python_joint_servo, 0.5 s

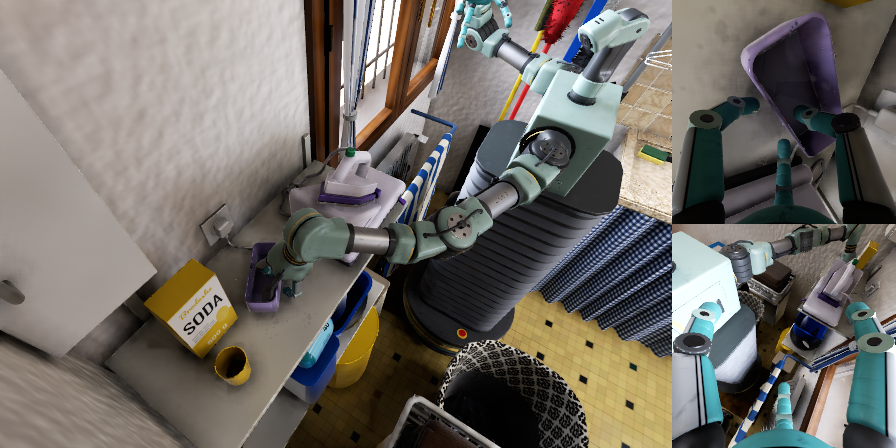R joints 92 22 -25 95 -94 122 -128, 351 -42 342, -32 79 -53, 95 22 -24, 142, tips 0 -82 147, 71 41 147, -71 41 147. L joints 96 76 -74 40 -126 103 -34, 444 762 42, 39 3 -92, 74 58 34, 51, tips 0 21 147, 35 -20 147, -34 -20 146. Torso joints 439. Camera 133 1030 739, 32 -53 -79, -84 -54 2
right.servo_j([1.604, 0.377, -0.443, 1.664, -1.634, 2.135, -2.226])
right.gripper.move(0.142)
right.move_thumb(0.000, -0.082, 0.147)
right.move_index(0.071, 0.041, 0.147)
right.move_middle(-0.071, 0.041, 0.147)
left.servo_j([1.681, 1.327, -1.292, 0.693, -2.194, 1.802, -0.586])
left.gripper.move(0.051)
left.move_thumb(0.000, 0.021, 0.147)
left.move_index(0.035, -0.020, 0.147)
left.move_middle(-0.034, -0.020, 0.146)
torso.move(0.439)

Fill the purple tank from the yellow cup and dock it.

left.servo_j([1.679, 1.329, -1.291, 0.698, -2.192, 1.800, -0.584])
left.gripper.move(0.037)
left.move_thumb(0.000, 0.014, 0.148)
left.move_index(0.028, -0.016, 0.148)
left.move_middle(-0.028, -0.016, 0.147)
